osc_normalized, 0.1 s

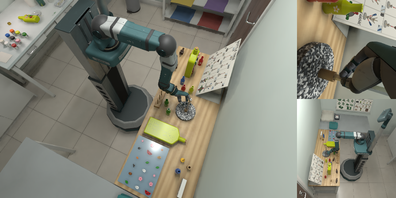R 586 -25 91, 52 -53 -67, 72 70 0, 1, tips 8 40 122, 18 50 124, 5 63 128. Base. Camera 569 -488 1163, -21 34 -91, 91 41 -6

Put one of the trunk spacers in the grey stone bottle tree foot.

[-0.016, 0.016, 0.011, 0.001, 0.001, 0.009, 0.11, 0.011, -0.054, 0.007, 0.007, 0.053, 0.004, -0.002, 0.044, -0.002, 0.000, 0.000, 0.000]
